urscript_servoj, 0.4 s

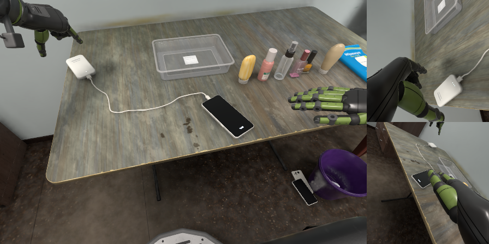R joints 95 121 -92 122 129 -62 -54, 271 -397 824, 12 20 -97, 67 70 22, 30, tips 56 104 74, 26 143 97, 4 153 102, -18 145 98, -40 122 85. L joints 99 36 -93 64 101 -51 -46, 682 203 878, 40 19 -90, -44 90 0, 62, tips 15 6 125, 15 -99 126, 6 -44 74, -10 -40 65, -21 -39 60. Torso joints 229. Camera 94 -18 1191, 60 -14 -79, -23 -97 0
servoj([1.6612, 2.1076, -1.6063, 2.1224, 2.2583, -1.0826, -0.9444]) # right
rq_move(176) # right
set_thumb([0.056, 0.104, 0.074]) # right
set_index([0.026, 0.143, 0.097]) # right
set_middle([0.004, 0.153, 0.102]) # right
set_ring([-0.018, 0.145, 0.098]) # right
set_little([-0.040, 0.122, 0.085]) # right
servoj([1.7359, 0.6227, -1.6283, 1.1197, 1.7580, -0.8950, -0.8028]) # left
rq_move(90) # left
set_thumb([0.015, 0.006, 0.125]) # left
set_index([0.015, -0.099, 0.126]) # left
set_middle([0.006, -0.044, 0.074]) # left
set_ring([-0.010, -0.040, 0.065]) # left
set_little([-0.021, -0.039, 0.060]) # left
set_torso([0.229])

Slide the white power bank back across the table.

halt
